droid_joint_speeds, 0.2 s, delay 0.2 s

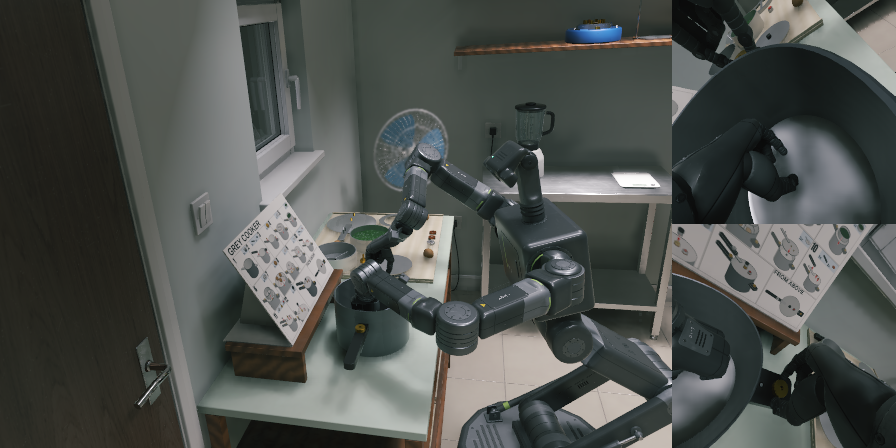R joints 138 21 -111 109 85 -86 112, 500 -73 133, 0 0 -100, 88 -47 0, 16, tips 14 24 124, 16 67 125, 6 43 67, -9 40 59, -21 40 54. L joints 98 29 -84 85 101 -70 -33, 540 54 22, 0 15 -99, -6 99 15, 19, tips 15 -23 125, 15 -70 126, 6 -43 74, -10 -40 66, -22 -39 60. Torso joints 156. Base. Camera 604 1409 911, 1 -93 -38, -100 2 -7

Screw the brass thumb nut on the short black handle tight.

[-0.30, 0.58, 0.24, -0.03, 0.26, 0.92, -2.27, 0.81, 0.000, 0.000, 0.000, 0.000, 0.006, 0.000, 0.000, -0.001, 0.007, 0.001, 0.000, 0.008, 0.000, 0.000, 0.000, 0.00, 0.00, 0.00, 0.00, 0.00, 0.00, 0.00, 0.75, 0.000, 0.000, 0.000, 0.000, 0.000, 0.000, 0.000, 0.000, 0.000, 0.000, 0.000, 0.000, 0.000, 0.000, 0.000, 0.000, 0.000, 0.000, 0.00]
